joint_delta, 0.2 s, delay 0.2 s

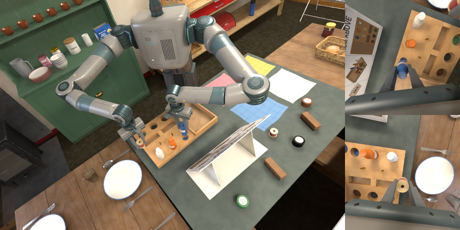R joints 80 28 -96 107 -102 83 -149, 553 -92 129, 0 0 -100, 76 -66 0, 38. L joints 78 36 -96 130 74 -87 81, 432 132 139, -1 1 -100, -24 -97 -1, 37. Torso joints 792. Base. Camera 1026 367 985, -60 -28 -75, -21 96 -19

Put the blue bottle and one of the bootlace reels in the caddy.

R499500500500499499500497 L459487468478438526502496 T501
